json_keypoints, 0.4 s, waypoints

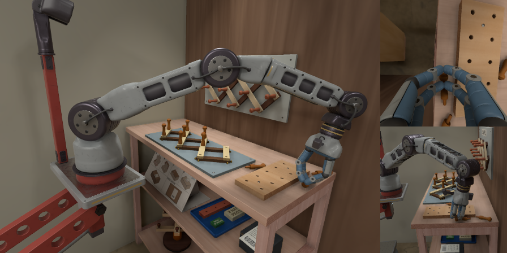R 719 -540 33, -23 18 -96, 8 98 17, 0, tips 18 -6 146, 18 6 146, -18 7 146, -18 -6 146. Base. Camera 18 -700 371, 69 67 -28, 70 -71 2
{"arm": {"points": [746.4, -561.5, 147.3, 717.9, -549.3, 31.0, 719.5, -529.7, 34.3], "thumb": [18.3, -6.4, 146.0], "index": [18.4, 6.4, 146.3], "middle": [-18.4, 6.9, 145.9], "ring": [-18.4, -6.3, 145.9]}, "base": [0.0, 0.0, 0.000]}

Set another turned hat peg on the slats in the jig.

{"arm": {"points": [747.1, -559.4, 159.6, 710.7, -556.7, 43.5, 726.8, -519.9, 46.3], "thumb": [18.3, -18.2, 146.9], "index": [18.4, 18.2, 147.3], "middle": [-18.4, 17.1, 147.1], "ring": [-18.4, -16.9, 147.0]}}
